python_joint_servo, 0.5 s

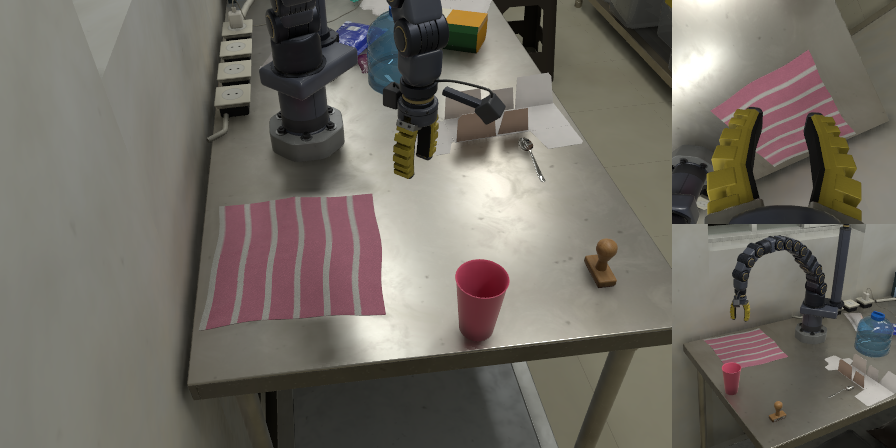R joints 27 16 0 11 -1 29 -30, 446 -236 287, -3 -1 -100, 6 -100 1, 33. Camera 827 -797 791, -51 53 -68, 76 64 -7
arm.servo_j([0.472, 0.276, 0.004, 0.200, -0.025, 0.511, -0.532])
arm.gripper.move(0.033)

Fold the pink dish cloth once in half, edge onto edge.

arm.servo_j([0.423, 0.212, -0.048, 0.375, -0.052, 0.367, -0.629])
arm.gripper.move(0.029)
